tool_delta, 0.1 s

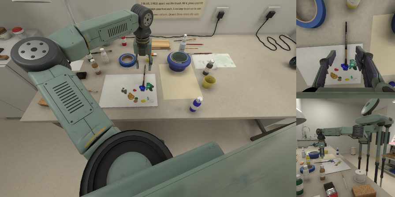R -25 455 513, 0 100 0, 100 0 -5, 57. Base. Head -20 57. Camera 534, 0 84 54, 100 0 0

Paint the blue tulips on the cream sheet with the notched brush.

R501502531500500500467
